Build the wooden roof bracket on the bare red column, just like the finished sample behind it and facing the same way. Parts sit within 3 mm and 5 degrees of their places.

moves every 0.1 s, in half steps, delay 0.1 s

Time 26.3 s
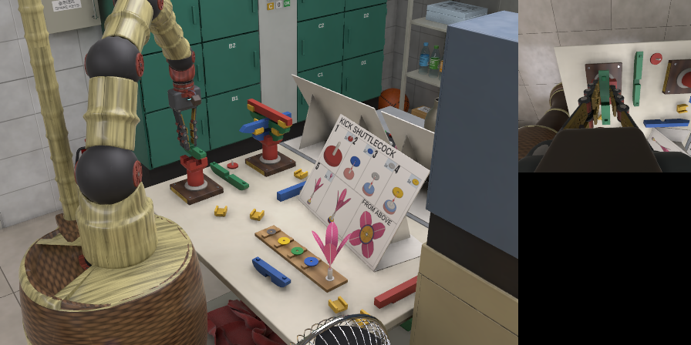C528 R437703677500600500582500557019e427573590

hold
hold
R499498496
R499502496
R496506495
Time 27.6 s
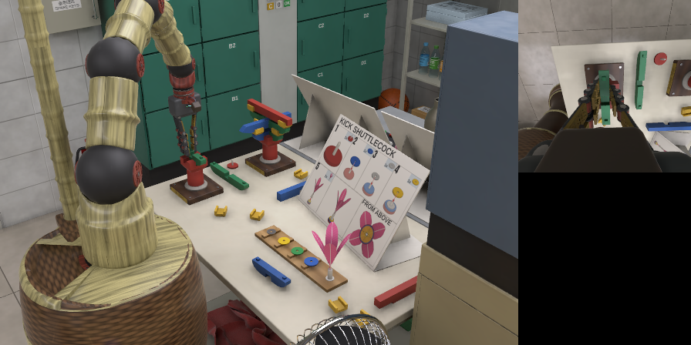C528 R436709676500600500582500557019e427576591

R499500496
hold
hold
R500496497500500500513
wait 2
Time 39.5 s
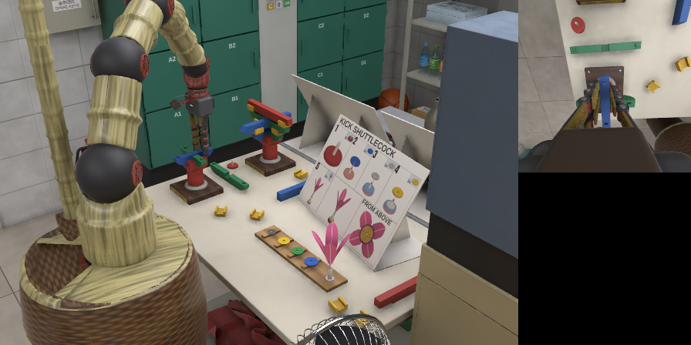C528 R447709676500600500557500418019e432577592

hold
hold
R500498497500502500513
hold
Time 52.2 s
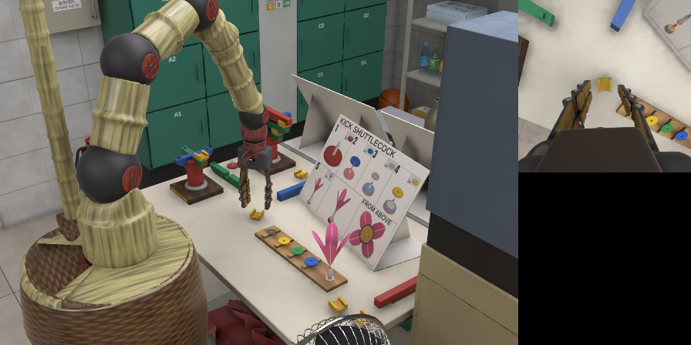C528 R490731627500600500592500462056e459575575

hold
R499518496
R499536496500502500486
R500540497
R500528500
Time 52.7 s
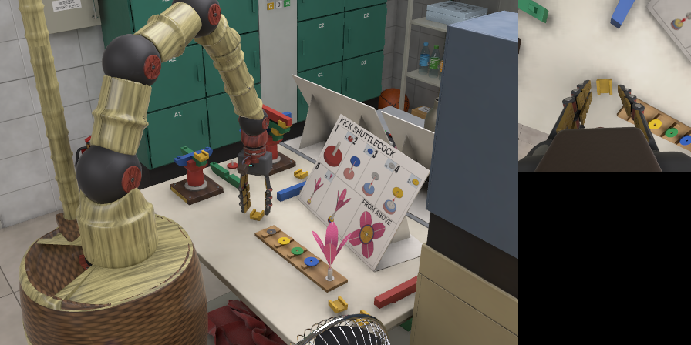C528 R490736627500600500592500461056e460579577

R498516497
hold
hold
R500496497500500500483
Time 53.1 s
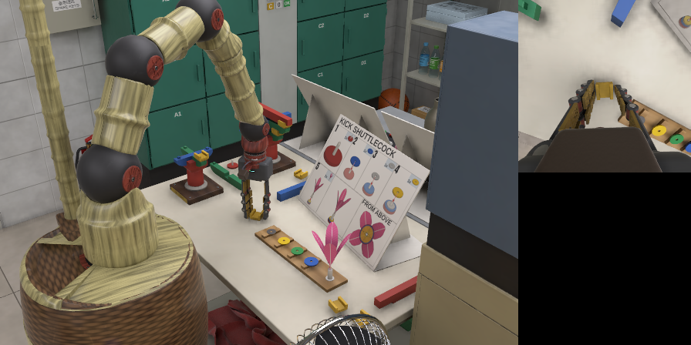C528 R490740627500600500592500461042e461582579

R500496497
hold
hold
hold
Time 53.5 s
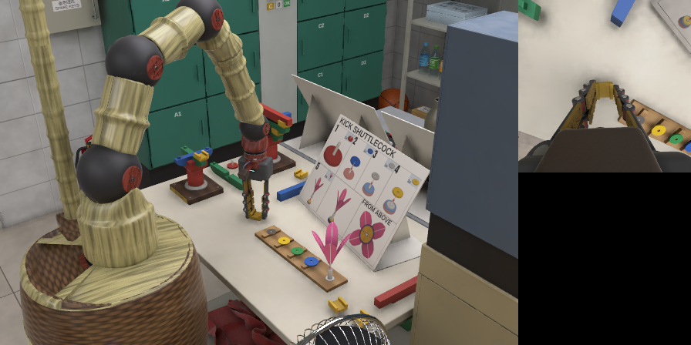C528 R490740627500600500592500461033e461582579

hold
hold
hold
R499484498
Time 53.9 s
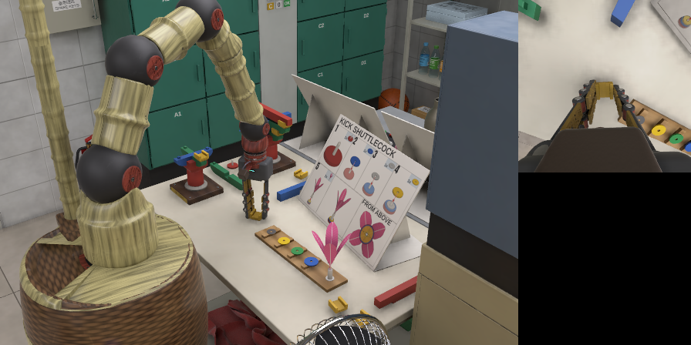C528 R490740627500600500592500461033e461582579

R497468500
R494450505500504500490
R489436509500506500500
R483420518500510500500
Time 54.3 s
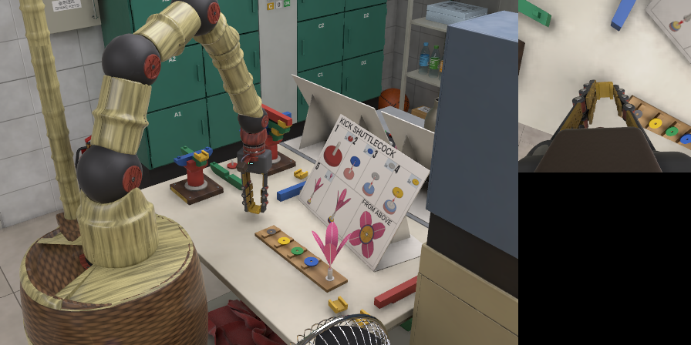C528 R489732628500600500591500459033e459578577

R476410528500514500500
R468410537498518501500
R461416548498522501500
R453424557498524501500
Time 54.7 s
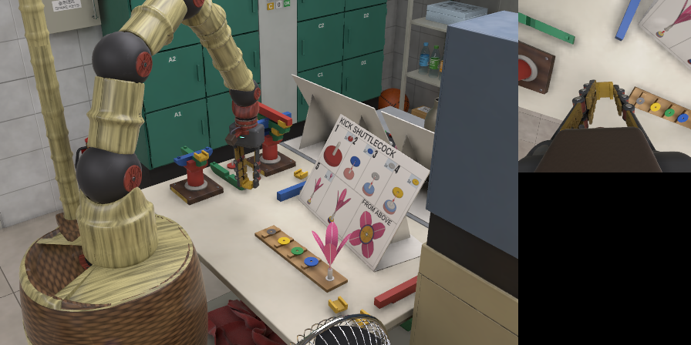C528 R484714635500600500586500449033e452568573

R449430565500524500500
R446438567501522502500
R443448570501522502500
R439458575501524502500
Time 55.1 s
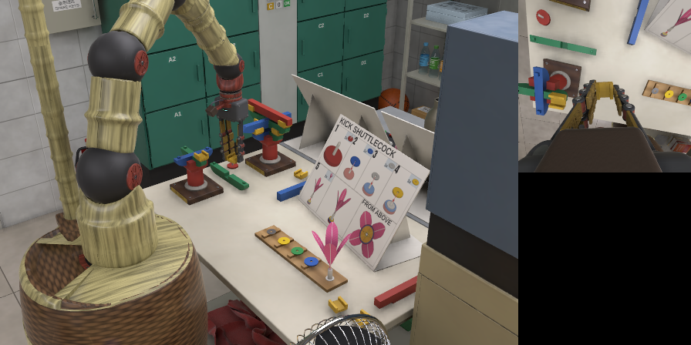C528 R473700650500600500576500435033e444563574

R437468576500524500500
R437480576500522500500
R441494571501518502500
R451504561503514500500
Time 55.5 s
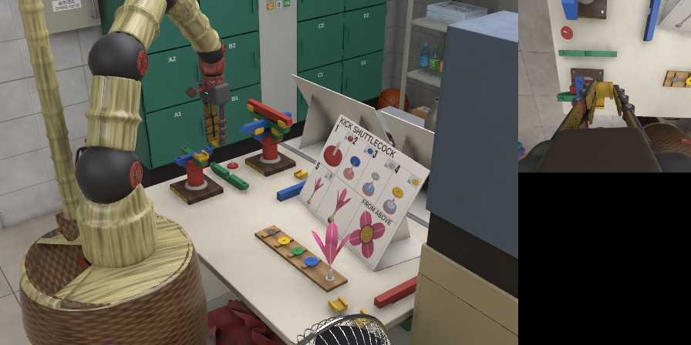C528 R459695667501600499563499423033e438567581

R460512549503510500500
R470516533503506500500
R480518520503504500500
R490516510
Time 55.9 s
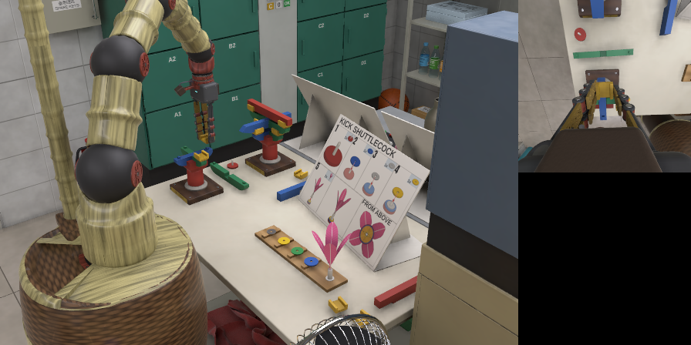C528 R451698678501600499558499418033e434573589

R496512501
R498504497
R498500497
hold
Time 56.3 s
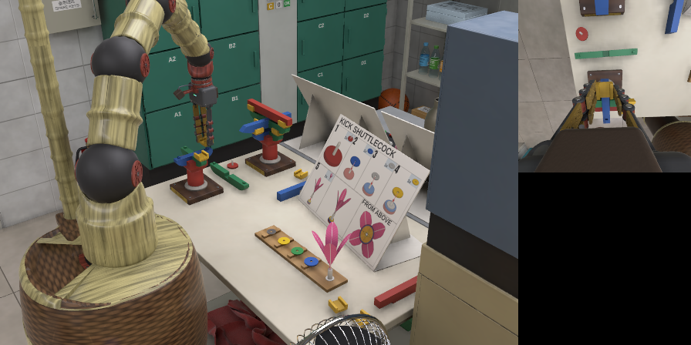C528 R450701679500600500557500418033e433575591

hold
hold
R500496497
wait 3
R499498496
R501502494
R502504496
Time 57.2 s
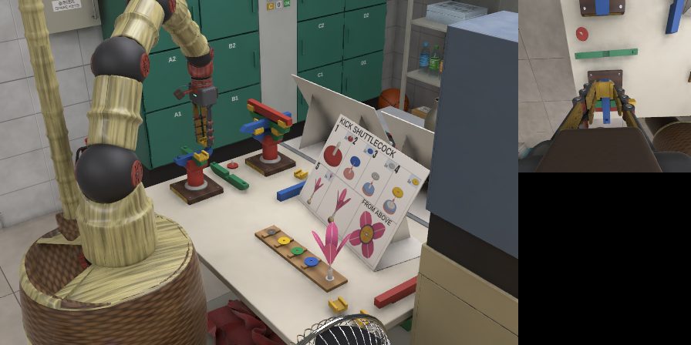C528 R450702679500600500558500418033e433575591

R502504496
R500504497
R498504497
R498504497
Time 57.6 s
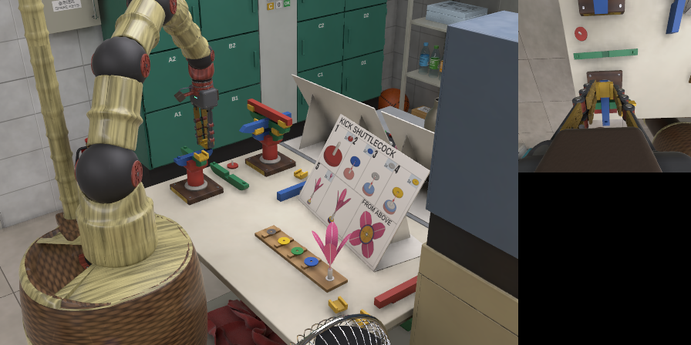C528 R451703679500600500558500418033e434576591

R499504496
R500502497
R500500497
hold
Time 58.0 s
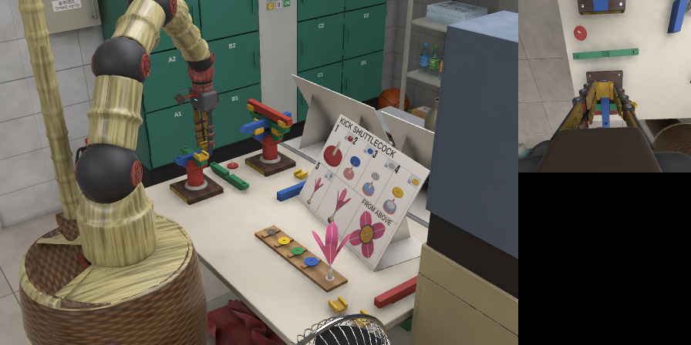C528 R451705679500600500558500418033e434577592

hold
hold
R498496497500502500513
hold
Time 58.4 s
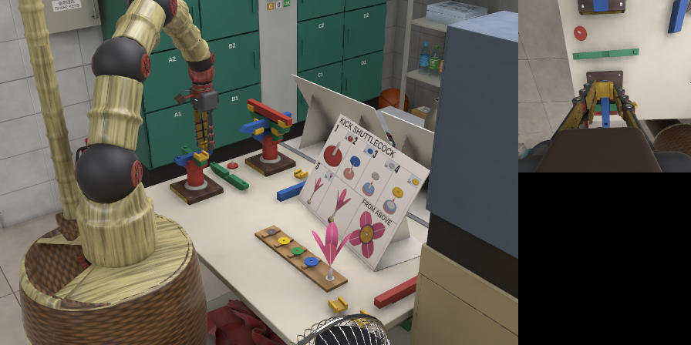C528 R451705679500600500557500418033e434577592

R500496497500500500500
R500496497
hold
hold
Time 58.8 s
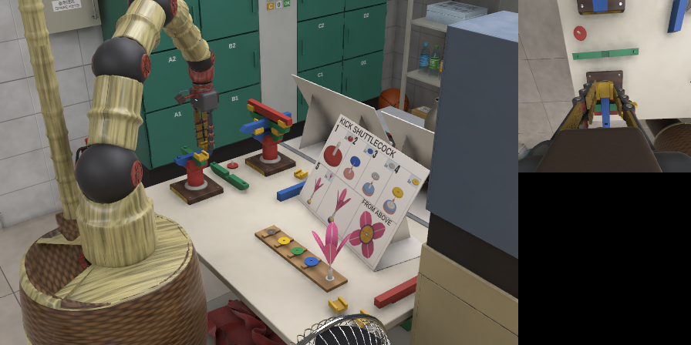C528 R451705679500600500557500418035e434577592

hold
hold
R498490497
R498478497
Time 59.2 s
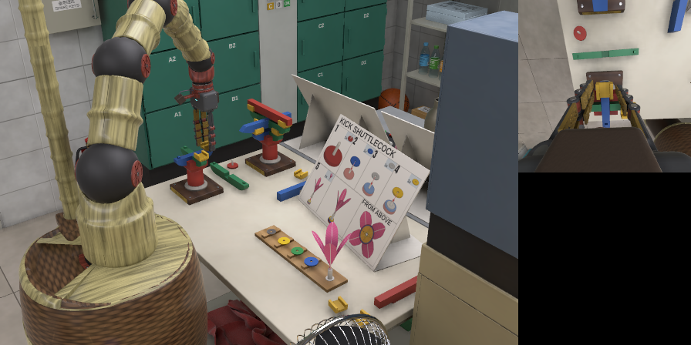C528 R451705679500600500557500418046e434577592

R499464496
R501456494
R504450489500500500510
R511442479500502500500
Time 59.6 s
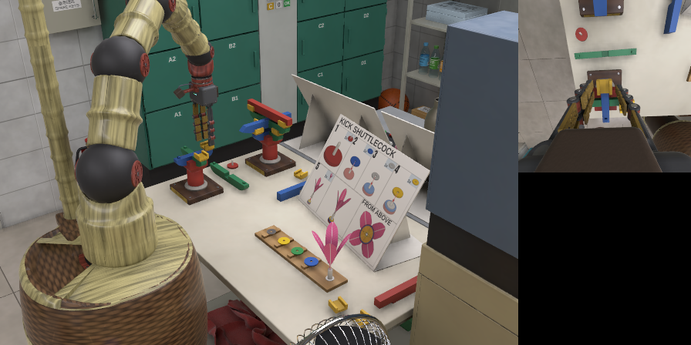C528 R451699678500600500557500418046e434574590

R519444463500504500500
R526452449500508500500
R535464435498514501500
R543470421498518501500
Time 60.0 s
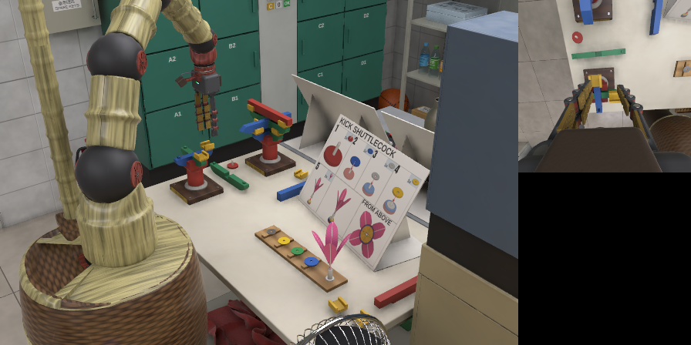C528 R455688671500600501554500416056e435565582

R548474412500522500500
R552478407499528498500
R551482405497532500500
R551484405497532500500
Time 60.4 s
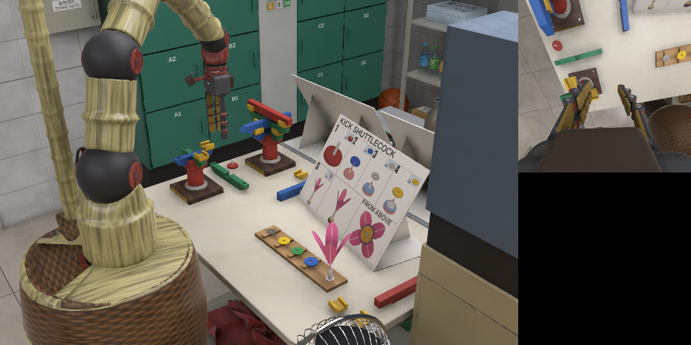C528 R465683653500600501539501408056e438556568

R553484406497534500500
R553484406497536500500
R552482404499534498500
R552484404499534498500
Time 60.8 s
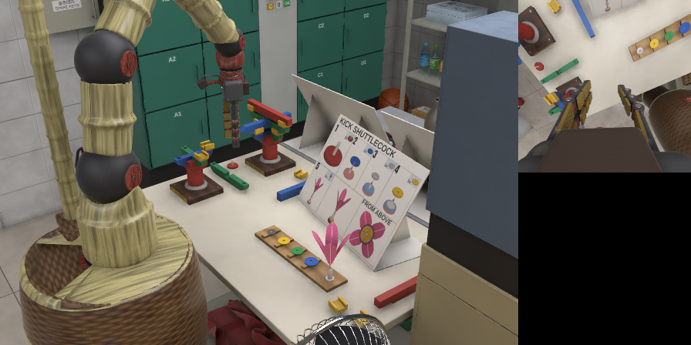C528 R477681633499600501514501401056e441549555

R552484404497536500500
R552484407497536500500
R552484407499534498500
R552484404499534498500
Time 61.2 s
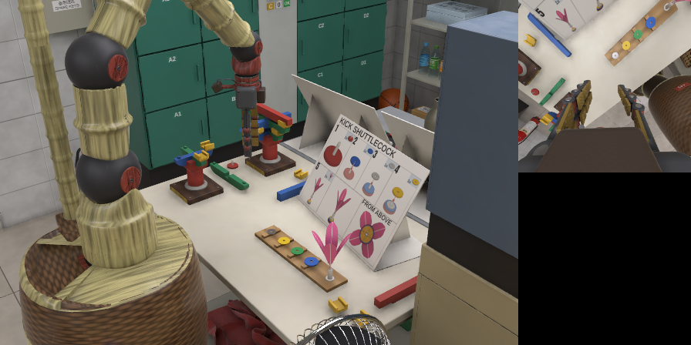C528 R488678613499600501488501401056e442545543

R554482403497534500500
R553484406497534500500
R555484407497534500500
R553484406497536500500
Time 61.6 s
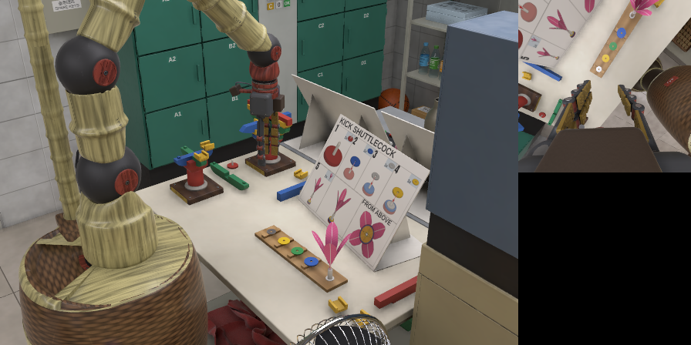C528 R500675592499600501463501407056e442542532

R553484406497536500500
R552484404498534497500
R554484403498534497500
R555484404497534500500
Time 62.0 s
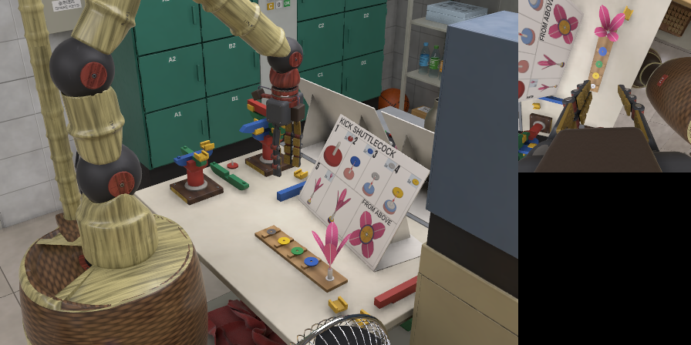C528 R511672572500600501440501420056e442540524

R556486406497534500500
R555490407497534500500
R552500407497532500500
R550514411497528500500
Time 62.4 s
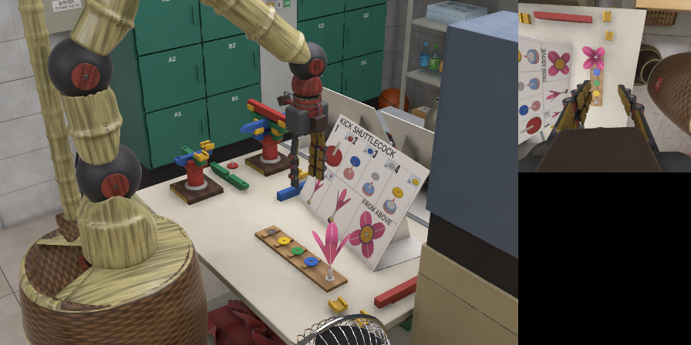C528 R523670552499600501421500438056e445539518

R546532419498524497500
R541550428498518497500
R532568440497512500500
R526584452497508500500
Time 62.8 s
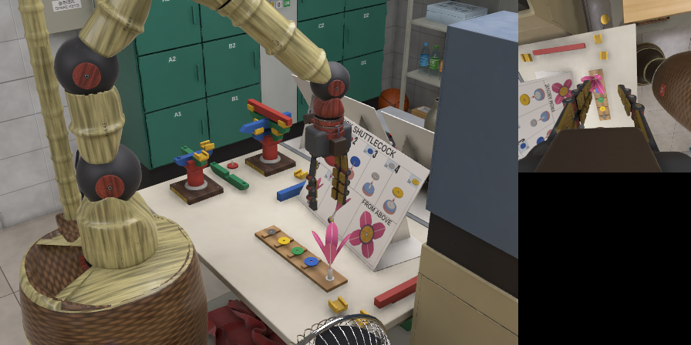C528 R533677534500600501411500454056e453542515

R522594463
R515598473498502497500
R508602481
R505602486500500497500
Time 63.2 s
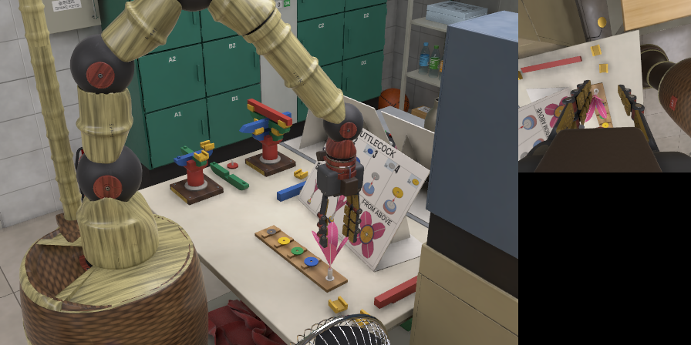C528 R538697526499600500409499458056e468551515

R505598491
R502592493
R500580497
R499564498
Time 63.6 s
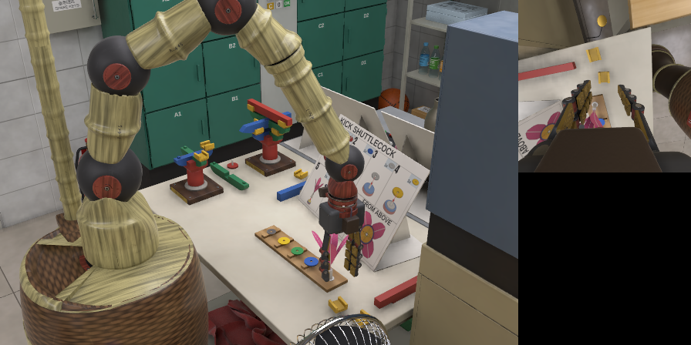C528 R539719523499600500409499458056e482562516

R500544500
R497526500
R497514500
hold
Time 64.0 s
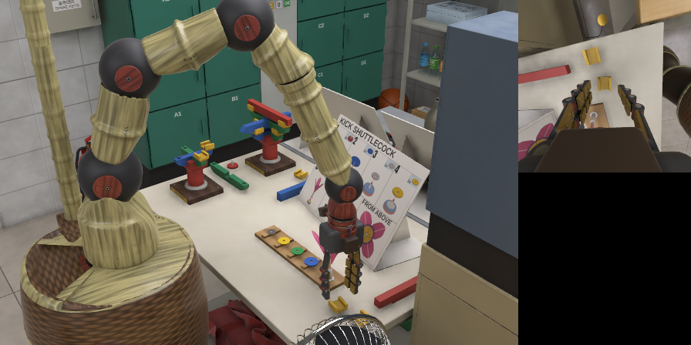C528 R539730523500600500409500458056e488569516

R498500501
hold
hold
hold
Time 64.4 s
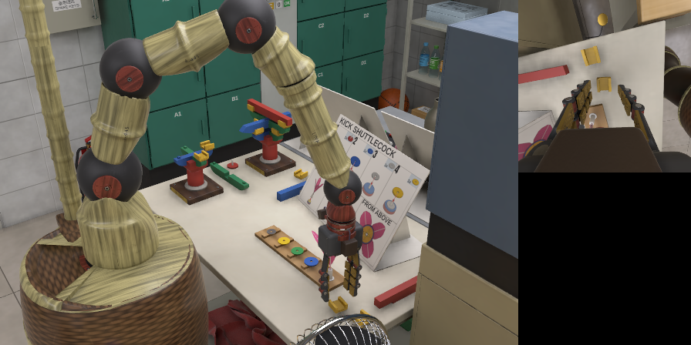C528 R539731523500600500409500458056e489570516

hold
hold
R497496502
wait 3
R500518500
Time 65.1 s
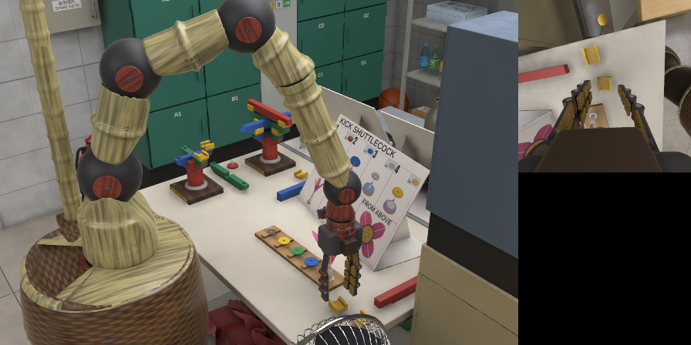C528 R539731523500600500409500458056e489570517

R502536499500500500486
R500540497
R499530498
R494516499
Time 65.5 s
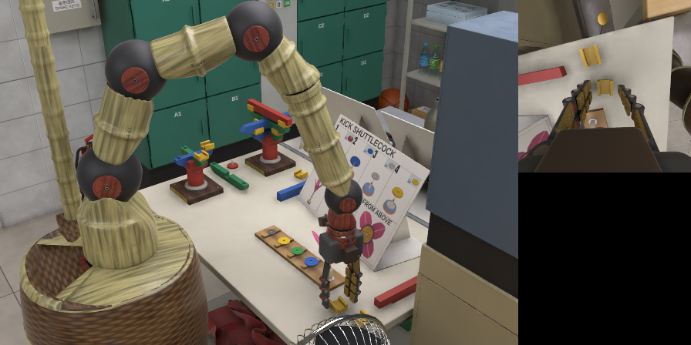C528 R540737523500600500409500458056e493575517

R497502500
hold
R497498500500500500481
R497498500
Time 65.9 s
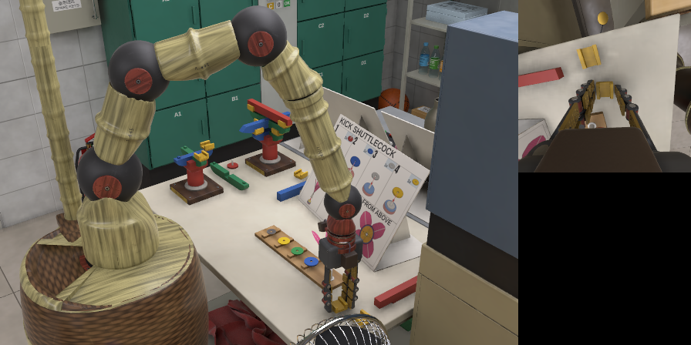C528 R539740523500600500409500458042e494576517

hold
hold
hold
hold
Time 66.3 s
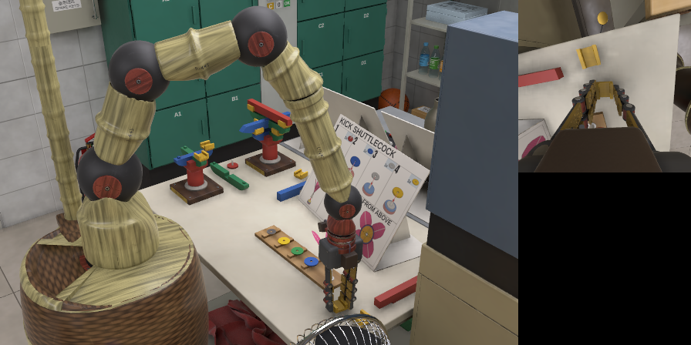C528 R539740523500600500409500458033e494576517

hold
hold
R498484501
R498466501500498500500
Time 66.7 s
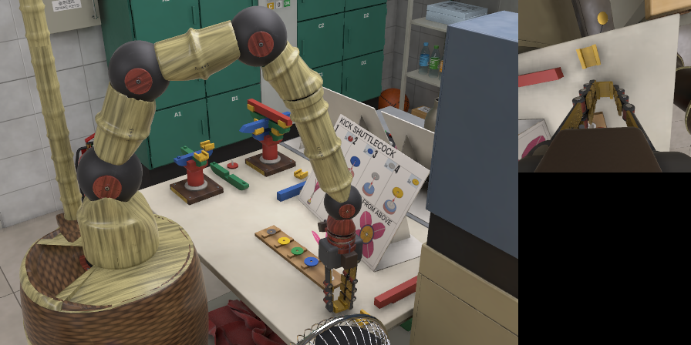C528 R539740523500600500409500458033e494576517

R498446501
R496432501500496500500
R495414504500494500500
R496398505500492500500
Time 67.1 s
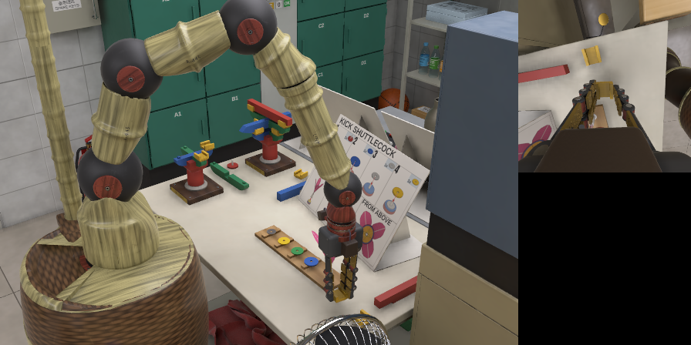C528 R539730523500600500410500456033e488569516

R495390506498486501500
R492388509500482503500
R488388514500480503500
R486390518500478503500
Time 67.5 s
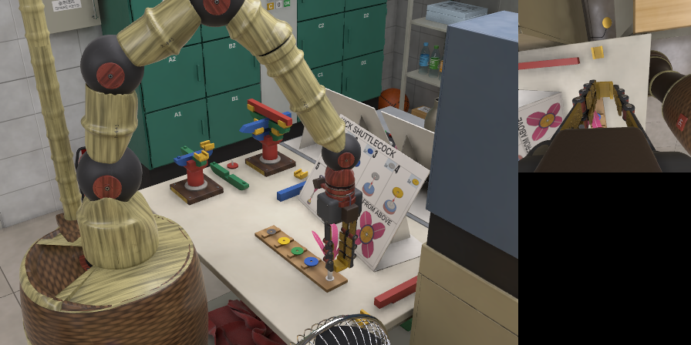C528 R538707525501600500415501448033e474555515

R481392525500474500500
R473396531501472502500
R466404541500472503500
R461416551500474503500
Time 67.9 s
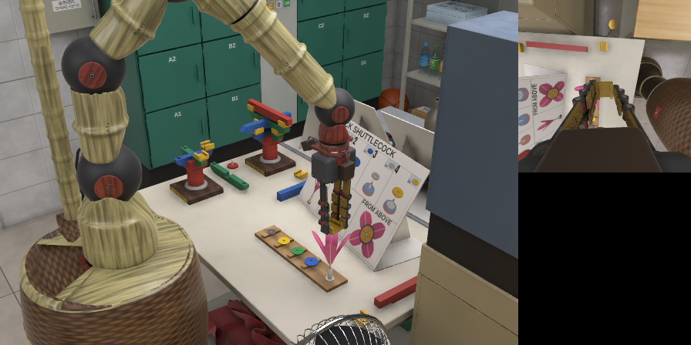C528 R534684530501600500426501433033e457544515

R452432559501474502500
R444448568501472502500
R436464577501472502500
R435476583501472502500
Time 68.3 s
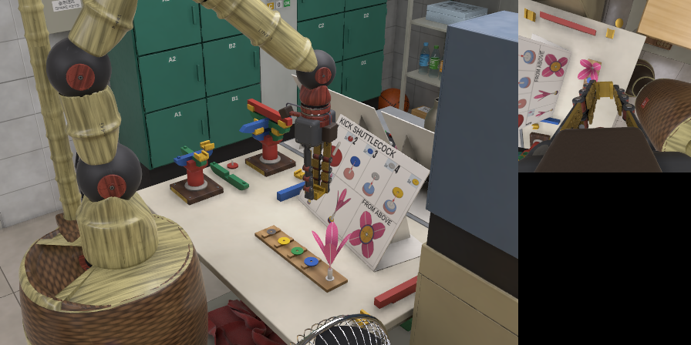C528 R524669542501600499441500419033e443539516

R431488584502472503500
R429494585502472503500
R429498585501472502500
R429500588501472502500
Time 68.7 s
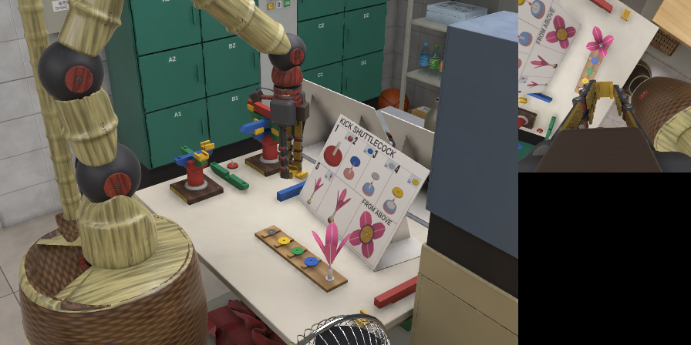C528 R510666561501600499459500409033e435537517

R429504588502472503500
R429504585502472503500
R431506584504472502500
R430508587504472502500
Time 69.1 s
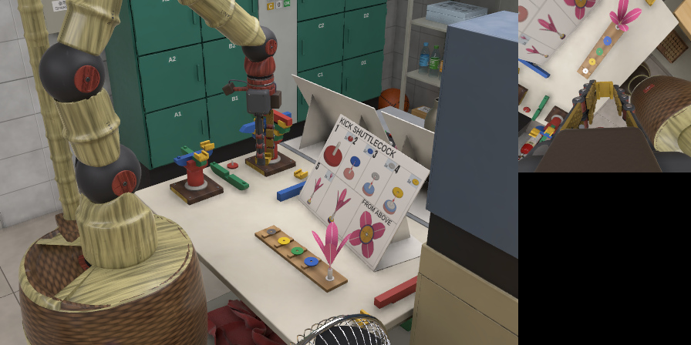C528 R495667580501600498479499402033e433537522

R429510585502474503500
R429510585502474503500
R429512585504472502500
R431516584503472500500
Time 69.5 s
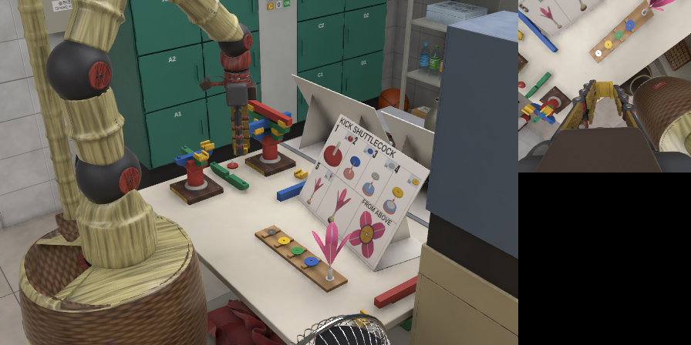C528 R480670599501600499499499400033e433539529

R431518584501472502500
R431520584502472503500
R431520584502472503500
R431522584503472500500
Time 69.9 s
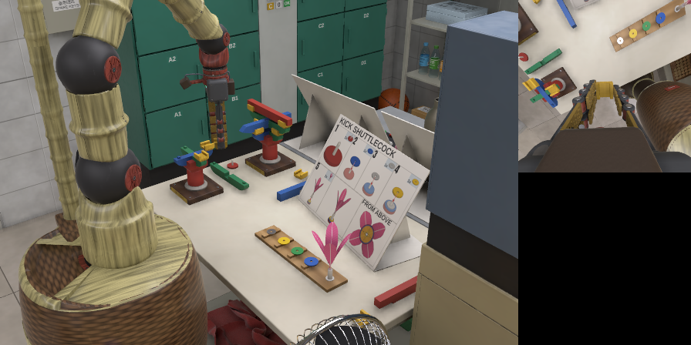C528 R465674618501600499520499402033e432542541

R431524584503472500500
R431526584504474502500
R432528583502476503500
R431530581501476502500
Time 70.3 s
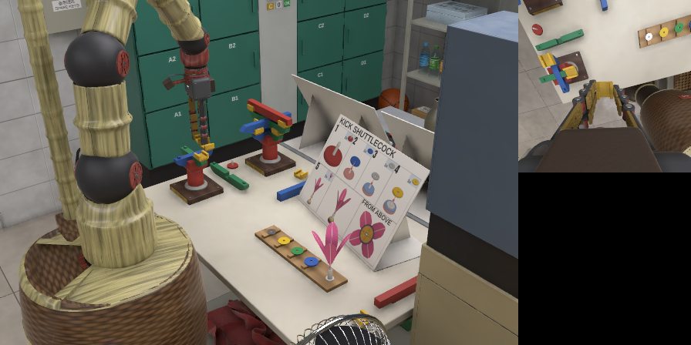C528 R450679637501600499539499408033e430548555

R434536579503480500500
R438542573503484500500
R446548562502488503500
R457550549504490502500
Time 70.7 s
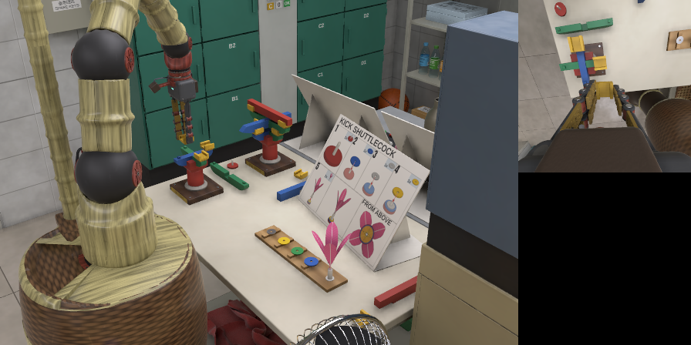C528 R437687654501600499553499415033e426556570

R468546534503494500500
R478540524
R487530513
R494520502
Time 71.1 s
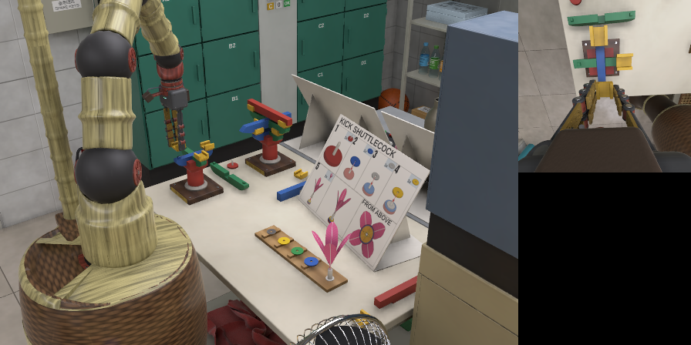C528 R430698663500600499557499418033e423564580

R498508497
R499502496
hold
hold
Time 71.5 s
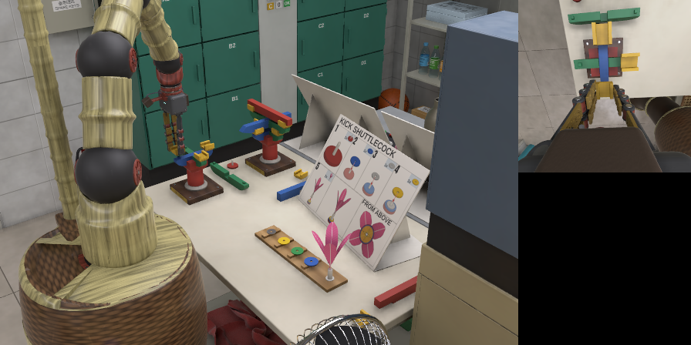C528 R429701664500600500557500418033e423566581

R499498498
hold
R499498496
hold
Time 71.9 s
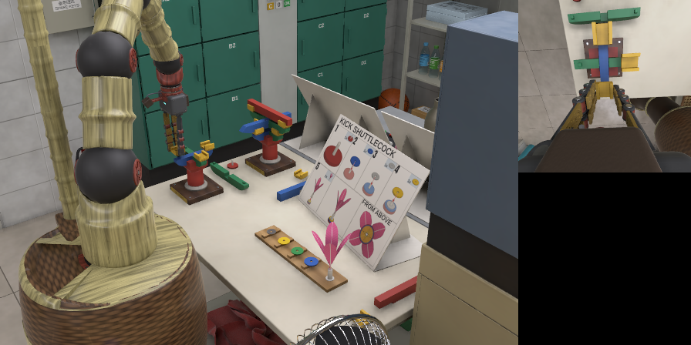C528 R429701664500600500557500418033e423566582

hold
R500496497
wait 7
R499494496
hold
